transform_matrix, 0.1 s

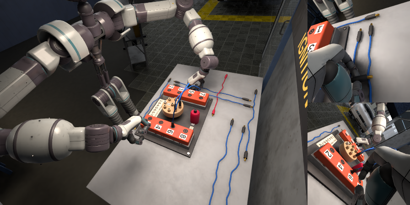R 497 -302 191, 40 22 -89, -3 97 23, 6, tips 24 39 133, 26 77 135, 8 54 93. L 554 296 9, 19 16 -97, 85 46 24, 0, tips 23 -44 132, 27 -72 135, 9 -54 90. Base. Camera 799 -596 807, -43 57 -70, 87 48 -14
right matrix: -0.917 -0.028 0.397 0.497 0.066 0.973 0.223 -0.302 -0.393 0.231 -0.890 0.191; gripper: 0.006; thumb: 0.024 0.039 0.133; index: 0.026 0.077 0.135; middle: 0.008 0.054 0.093
left matrix: -0.488 0.852 0.192 0.554 0.872 0.464 0.156 0.296 0.044 0.243 -0.969 0.009; gripper: 0.000; thumb: 0.023 -0.044 0.132; index: 0.027 -0.072 0.135; middle: 0.009 -0.054 0.090
base: 0.000 0.000 0.000

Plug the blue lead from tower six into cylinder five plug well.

right matrix: -0.917 -0.028 0.398 0.497 0.066 0.973 0.223 -0.302 -0.393 0.231 -0.890 0.191; index: 0.027 0.077 0.135
left thumb: 0.029 -0.072 0.115; index: 0.034 -0.045 0.116; middle: 0.009 -0.054 0.086
